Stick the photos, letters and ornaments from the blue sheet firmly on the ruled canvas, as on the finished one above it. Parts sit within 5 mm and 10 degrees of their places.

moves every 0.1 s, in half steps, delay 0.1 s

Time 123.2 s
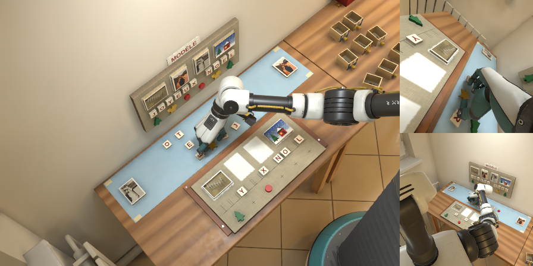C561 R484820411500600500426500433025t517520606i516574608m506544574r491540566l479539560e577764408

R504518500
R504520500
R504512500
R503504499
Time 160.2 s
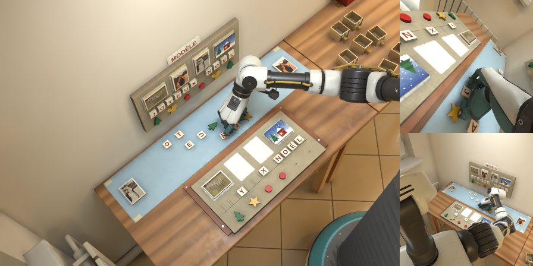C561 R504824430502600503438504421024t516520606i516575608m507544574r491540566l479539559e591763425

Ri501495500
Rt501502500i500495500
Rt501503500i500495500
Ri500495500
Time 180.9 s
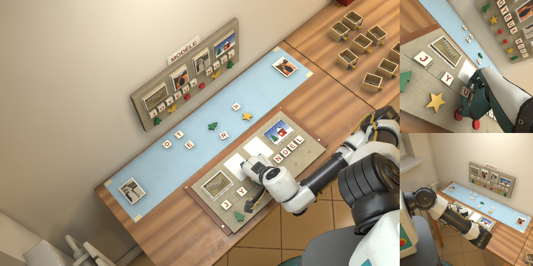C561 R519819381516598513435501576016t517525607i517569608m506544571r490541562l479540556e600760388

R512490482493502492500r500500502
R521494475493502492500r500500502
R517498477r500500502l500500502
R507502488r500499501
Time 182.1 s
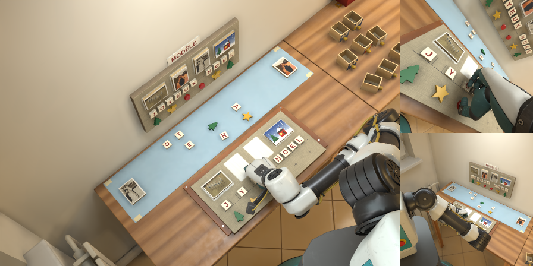C561 R522819377519598508436506577015t517525607i518567605m506543574r490540566l479539560e602761387

R499492497i499503504
R500488496
hold
R500494496
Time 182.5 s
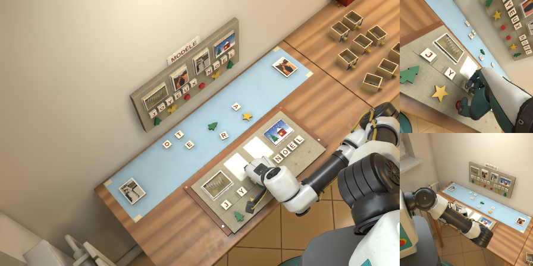C561 R522818377520598507436508576016t517525607i517570610m506543574r490540566l479539560e600758390

Ri500499499
Ri500498498
Rt500499500i500499498
R497494496t500494500i500505499
R497488496
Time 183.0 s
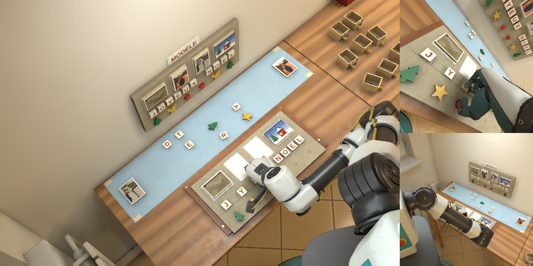C561 R522817377521598507436508576016t517525607i517569608m506543574r490540566l479539560e600757390

R489478494
R474470488
R448464490502500501500
R422464496
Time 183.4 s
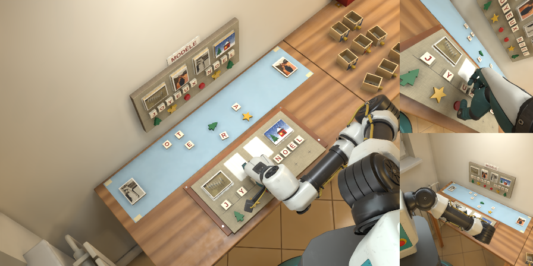C561 R520814377520598507436508576024t517519607i517574608m506543574r490540566l479539560e596756394

R401470514504500502500
R390482531
R388492546504498502500
R391500554505498503500
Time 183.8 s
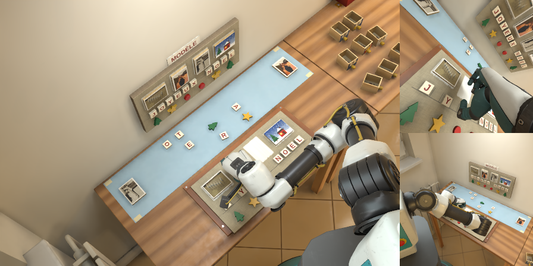C561 R502809380520598508436506577025t517519607i517574608m506543574r490540566l479539560e580760395

R393506562
R397512567504500505500
R408520573504498505500
R417528577504498505500
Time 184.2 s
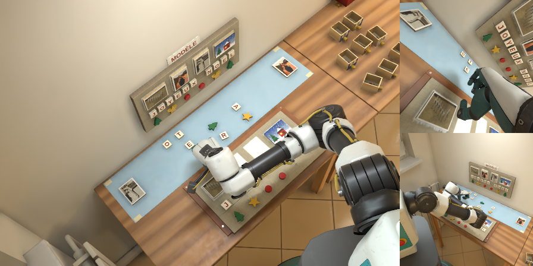C561 R481810392519598511435504576025t517519607i517574608m506543574r490540566l479539560e565764393

R434532578
R456534572504500505500
R480532557
R502528542
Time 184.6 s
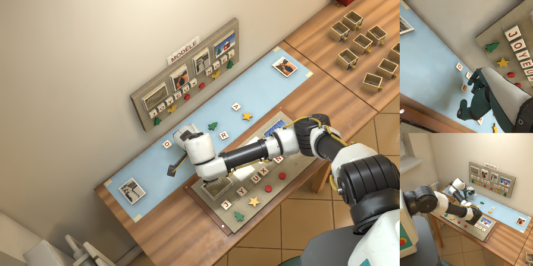C561 R466816408517598512435502576025t517519607i517574608m506543574r490540566l479539560e556767389

R510518524
R509508509
hold
hold
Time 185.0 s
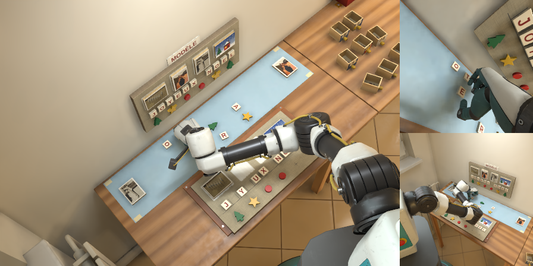C561 R467820414516598513435500576025t517519607i517574608m506543574r490540566l479539560e557766390

R501498498
hold
hold
R503496499
R504496500
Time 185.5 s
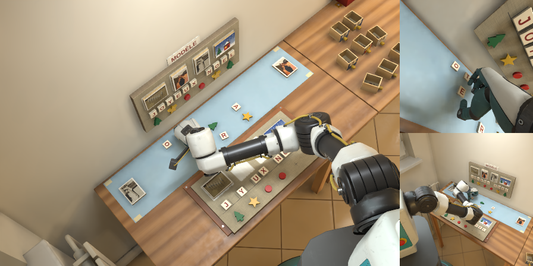C561 R467821414516598514435500576025t517519607i517574608m506543574r490540566l479539560e557766390

hold
hold
R498498499t500501500i500499500
R495508497t500505500i500495500
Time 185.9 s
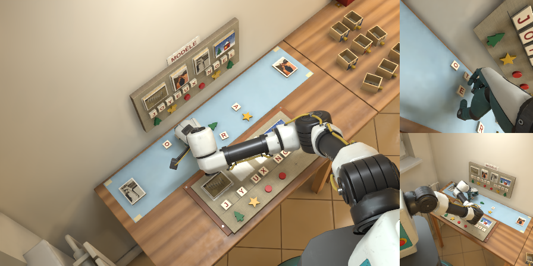C561 R467820415516598513435500576025t517519607i517574608m506543574r490540566l479539560e557766391

R494516494
R494518494t500503500i500495500
R497510496t500503500i501495500
R499504497i500495500
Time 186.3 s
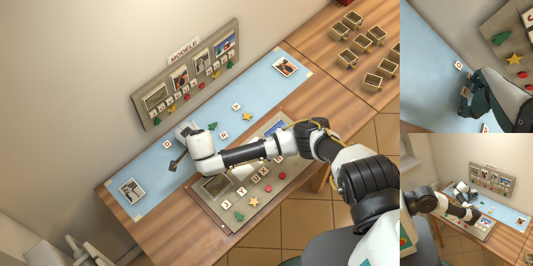C561 R466824414516598513435500576017t517524607i517569608m506543574r490540566l479539560e556768388

R501500498t500502500i500495500
R501500498t501503500i501495500
Rt501503500i500500499
Rt500504500i500501500
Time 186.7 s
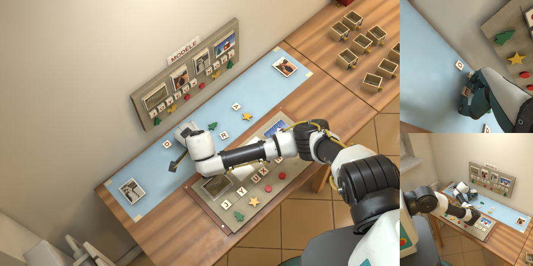C561 R466824414516598514435500576012t517527607i518564608m506543574r490540566l479539560e556769387

Rt500502500
Rt500500499i501496499l500500499
Rt500502498i501493497m500500498r500500497l500500498
R500494500t500504498i501492497m500500497l500500497
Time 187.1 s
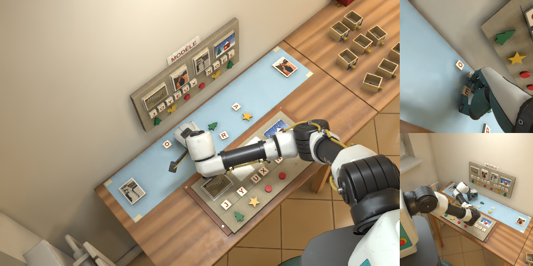C561 R466825414516598514435500576011t517529606i518565608m506543574r490540566l479539559e556769387

R501490498m500500497r500500497
R501486498t501506498i501493498m500500497r500500497l501501498
R502484496m500500497r500500497l501501498
R506470494m500500497r500500497l501501498
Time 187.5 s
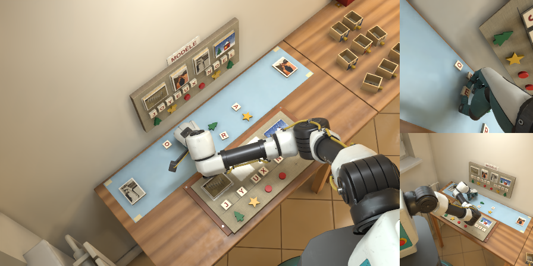C561 R466823414516598514435500576010t518529607i518563608m506543570r490540562l479540556e556769387

R514458487
R534448471m500500497r500500497l500500498
R558450452
R578458436500498500500
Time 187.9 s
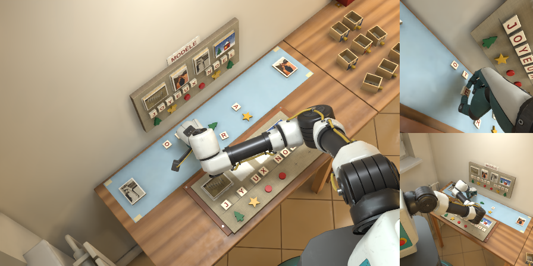C561 R471816410515598514435500576010t518529607i518563608m506543566r490540559l479541554e559763393

R588468427t499506497m500501498r500501498l500501498
R580482432
R566492443499500497500e483396543
R555498450m500501498r499502499e481426526
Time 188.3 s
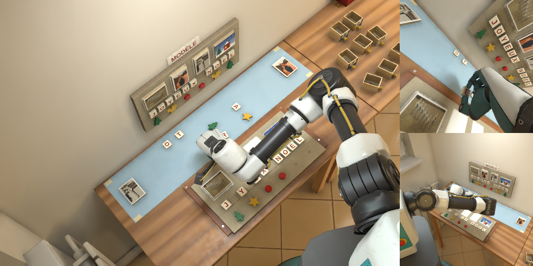C561 R487810398514598514434499575010t518529607i518564608m506544564r491541557l479541552e566742407

R552500451e520496502
R554500452e568566476
R556502451498500499500e597612448
R556502451
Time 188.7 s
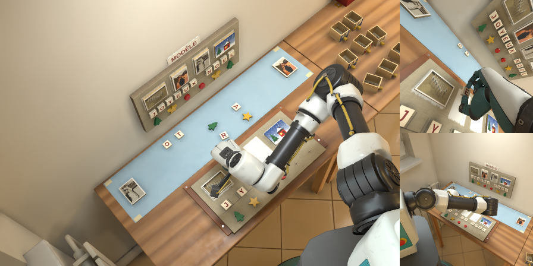C561 R498810389515598514434500575010t517529607i518564608m506545562r490542556l478542551e570739408

R557510449
R557516449
R549522456
R534526466
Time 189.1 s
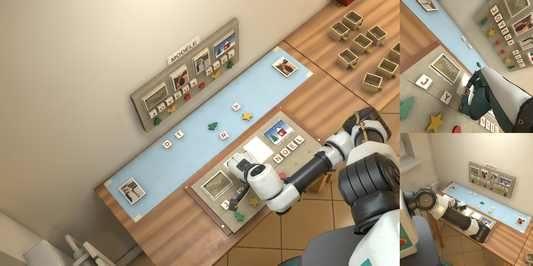C561 R510813379515598514434500575010t517529607i518564608m506545562r490543556l478542551e590763390

R518520480
hold
R499502497
hold
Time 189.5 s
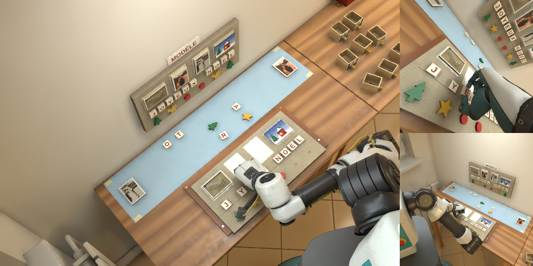C561 R513816376516598514434500575010t517529607i518564608m506545562r490543556l478542551e598771377

hold
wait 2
R497496496
R496496495
hold
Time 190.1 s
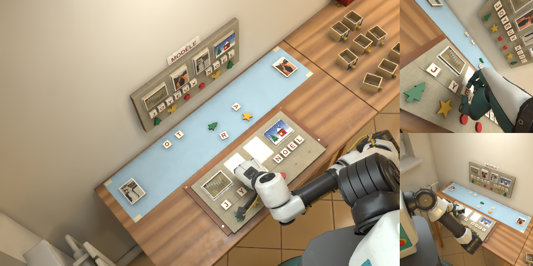C561 R513816376516598514434500575010t517529607i518564608m506545562r490543556l478542551e598771377

hold
hold
R498512499499498502500
R500524500495498504500
R500522500
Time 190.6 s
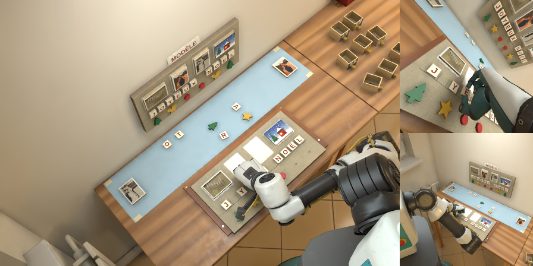C561 R513817376515598514434500575010t517529607i518564608m506545562r490543556l478542551e598771377

R498512499
hold
hold
hold
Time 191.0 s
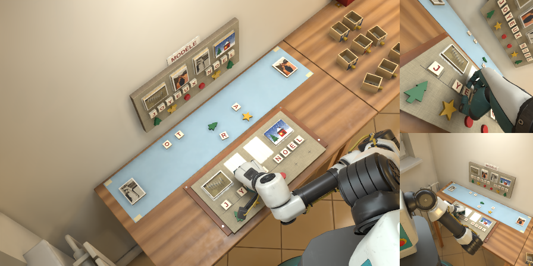C561 R513820376514598512433500574010t517529607i518564608m506545562r490543556l478542551e599771377

R499498497t500504498i501494497
Rt500501499i500498499
Rt500499500i500501500
Rt500496501i500503500
Rt499495500i499504500
hold
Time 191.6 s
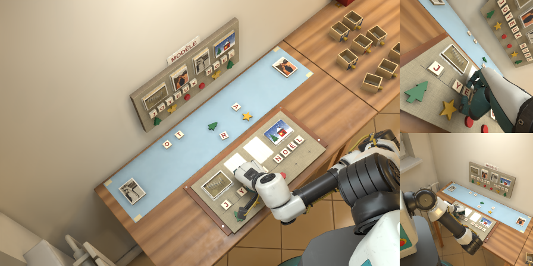C561 R513820376514598512433500574013t517528607i517565608m506545562r490543556l478542551e599771377

Rt500499499i500503499m500499504r500500503l500499502
Rt500501500m500498507r500499504l501497503
R499496497499500502500t500501500m500499508r500498507l501498505
R499488497492500507500i500499500m500499507l500499503
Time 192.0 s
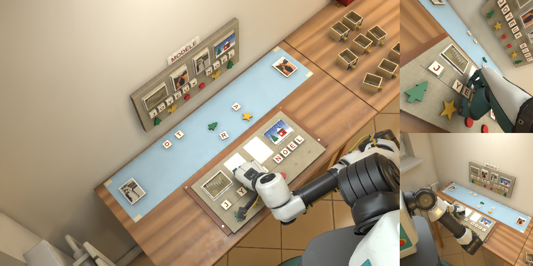C561 R513820376514598512433500574017t517524607i517569608m506544566r490542558l478540553e599771377

R503480495484500512500i500499500m500500505r500500503l500500502
R513484484479500514500r500500502l500500502
R523492474480500512500r500500502
R517498477486500508500m500500501r500500502
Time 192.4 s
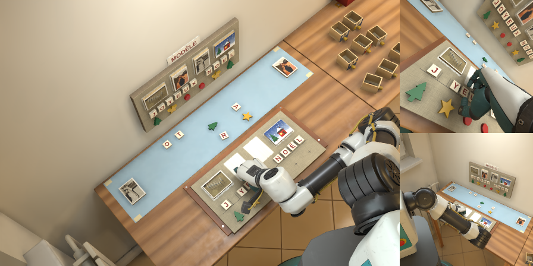C561 R514818375507600503433502574016t517525607i517568607m506543573r490541563l478539557e599759390

R508500486r500500502l500500502
R498506495
R497510496
R497512496
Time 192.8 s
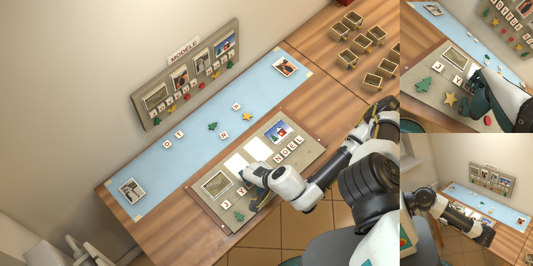C561 R516819372503600497433504574016t517525607i517568607m506543574r490541566l478539559e602754392

R499514497l501500500
hold
Ri499501503
R499504497
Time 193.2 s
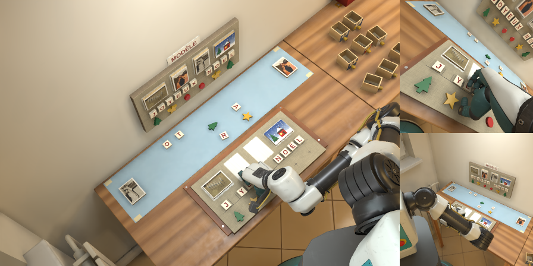C561 R516820372502600497433503574015t517525607i517568605m506543574r490541566l479539559e603757389

R499498497
R499492497i499502504
R499488497
R500488496
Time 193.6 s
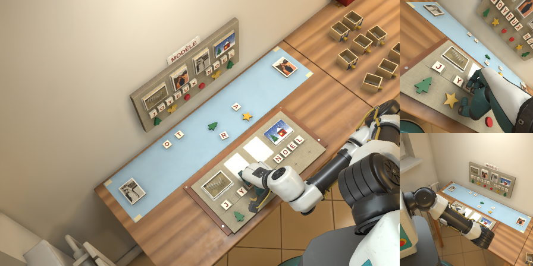C561 R516819372502600497433504574015t517525607i517568608m506543574r490541566l479539559e602755391

R500494496i500500499
hold
R499498497i500499498
hold
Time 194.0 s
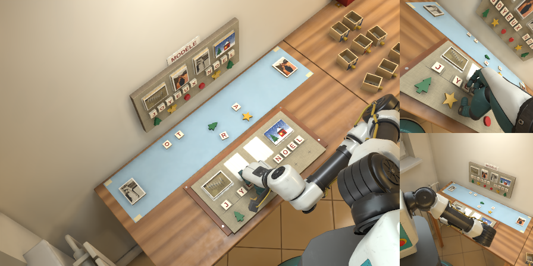C561 R516818372503600497433504574016t517525607i517569609m506543574r490541566l479539559e601753393

hold
hold
R497492496t499491501i499509500
R496484495
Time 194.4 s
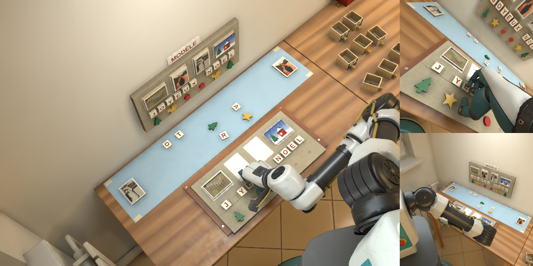C561 R516818372503600497433504574016t517525607i517568608m506543574r490541566l479539559e601753393

R484474491500504500500t499493500
R467468486500508500500i500503500
R438462493499516502500
R413464505499524502500
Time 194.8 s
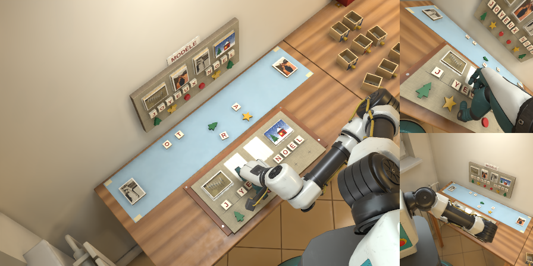C561 R513813372503600497435504576029t516516607i516577608m506543574r490541566l479539559e597753395

R393472524500536504500
R387482536500546504500
R386490545501554507500
R390496551501558507500
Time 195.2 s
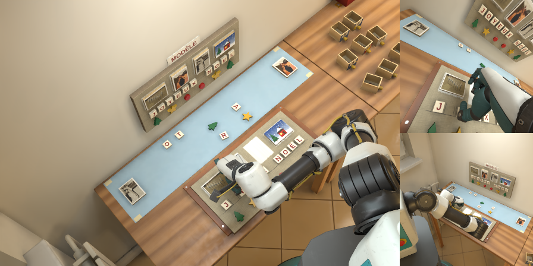C561 R494808376499600495454504589029t516516607i516578608m506543574r490541566l479539559e579768388

R391502557502560508500
R395506563502560508500
R400512566502560508500
R406516567505558507500
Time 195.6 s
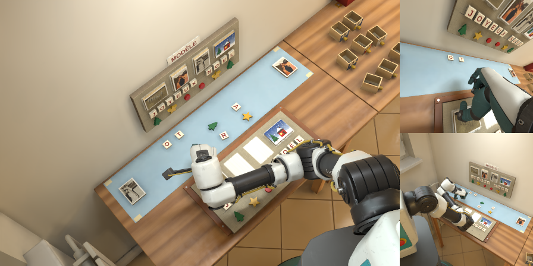C561 R471809388493600497493503600029t516516607i516578608m506543574r490541566l479539559e555778375

R418520567506550506500
R427522567506542506500
R441524566506536506500
R455528566504530505500
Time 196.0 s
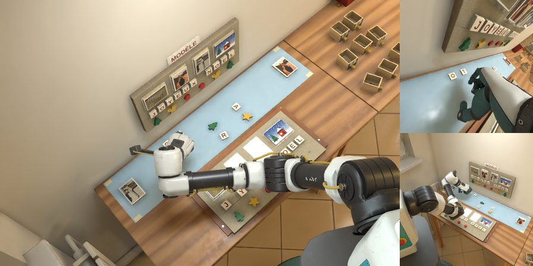C561 R454813401490599502528501596029t516516607i516578608m506543574r490541566l479539559e532775365

R474530561504524505500
R495528550503516504500
R510520533504508502500
R509508516
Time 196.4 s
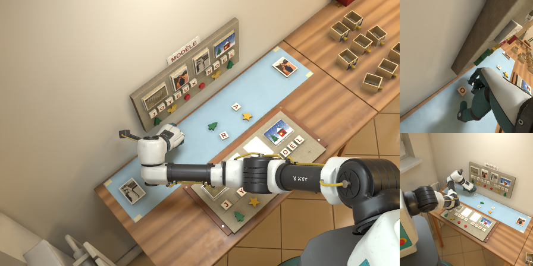C561 R447819413488599505544501590029t516516607i516578608m506543574r490541566l479539559e519768362

hold
hold
hold
hold
R504496500
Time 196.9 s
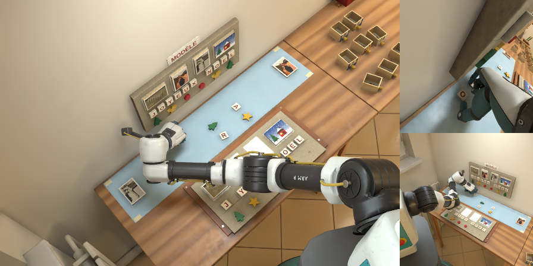C561 R448821415488599506545500589029t516516607i516578608m506543574r490541566l479539559e519768363

R506496501
hold
hold
hold
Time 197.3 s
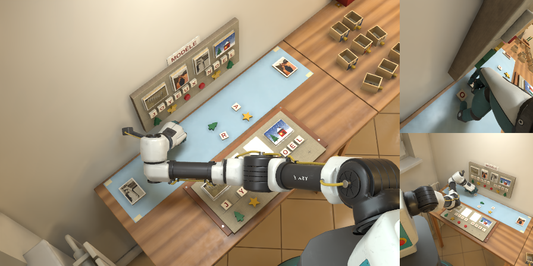C561 R448821416488599506545500589029t516516607i516578608m506543574r490541566l479539559e520768363

R499506497t501505500i500495500
R496516495
R496516495i501495500
R497508496t501503499i501495500
R501502498t500502499i500495500
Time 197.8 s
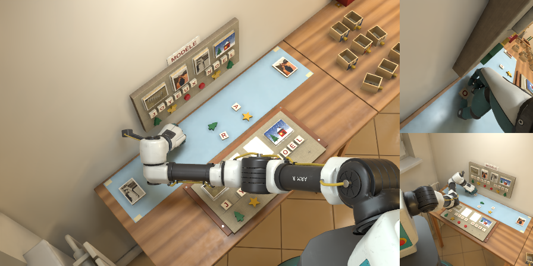C561 R447824415488599506545500589023t517521607i517573608m506543574r490541566l479539559e518768361

R502500496i500495500
R504498497t500501500i501495500
Rt501503500i501495500
Rt501504500i501495500
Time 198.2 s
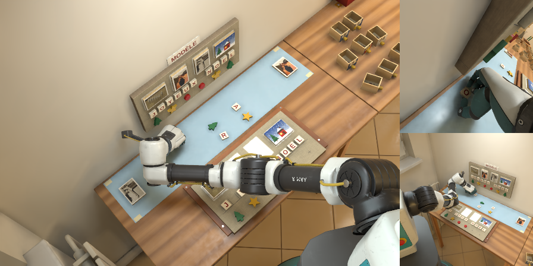C561 R447825415488599506545500589017t517523606i517567608m506543574r490541566l479539559e517768361

R503496499t500504500i500495500
Rt499500500i500499499
Rt499502499i500497498m500500499r500500499
Rt500504498i501495497m500500497r500500497l500500498
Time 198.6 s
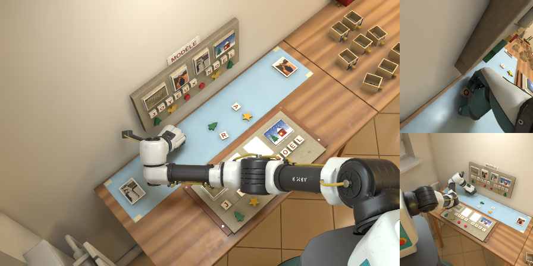C561 R447825415488599506545500589014t517525607i518564608m506543574r490541566l479539559e518768361

Rt500507498i501493497
Rm500500497r500500497l501500497
Ri501493498m500500497r500500497
R503494499t501505498m500500497l501501497
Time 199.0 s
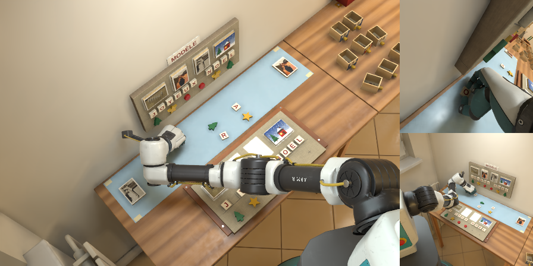C561 R447825415488599506545500589010t517528607i518563607m506543571r490541563l479539557e518768361

R503492499m500500497r500500497
R503488499m500500497l500500498
R504480497m500500497r500501497l500500498
R508468493500498500500
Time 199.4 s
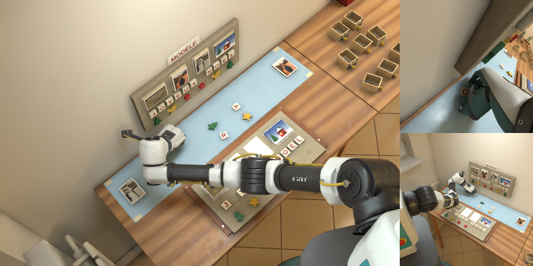C561 R447824415488599506545500589010t518528607i518563608m506543567r490540560l479540554e518768361

R517458486500494500500t499504497m500500497r500501497l500501498
R531454473500486500500
R543456462500478500500
R554462452500472500500m500502499r499501499l500501499
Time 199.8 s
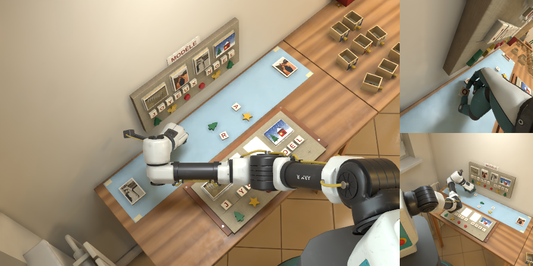C561 R451816411488599506539500592010t518529607i518563608m506543564r490542557l479541552e524771365

R563468443498462499500
R571474434499454497500
R577480430499446497500
R584486425499440497500
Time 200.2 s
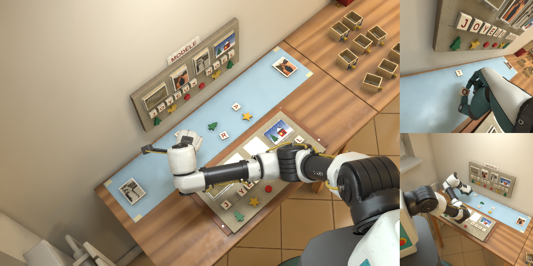C561 R463811400487599503513499599011t518529607i518563608m506545563r490542556l478541551e544776373

R589492421499434497500
R589496417499434497500
R588502414499434497500
R589508412499436497500
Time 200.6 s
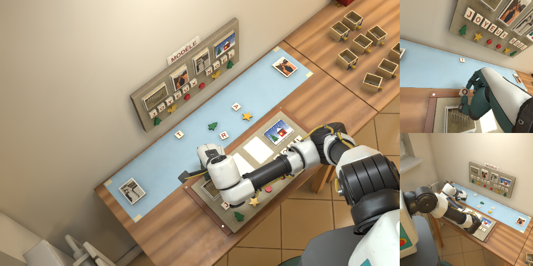C561 R481809384489599497470499595011t518529607i518563608m506545563r490542556l478542551e568772385

R585514416499444497500
R573520426498458499500
R554524443498470499500
R536526460500482500500
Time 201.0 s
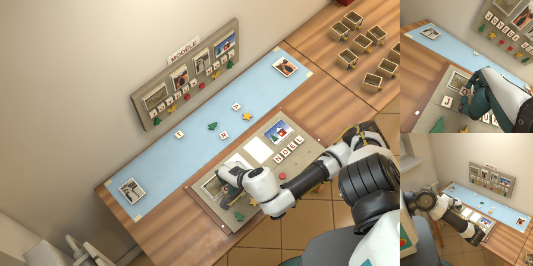C561 R497813369491599494439500579011t518529607i518563608m506545563r490542556l478542551e590770383

R519522478501490498500
hold
hold
hold
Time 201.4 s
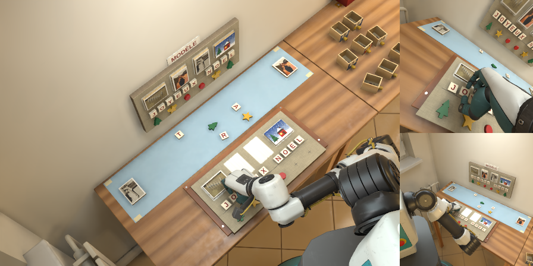C561 R501816365492599493434500575011t518529607i518563608m506545563r490542556l478542551e598773375

R499498497
hold
hold
R496498495t498503498i502492496r500501499
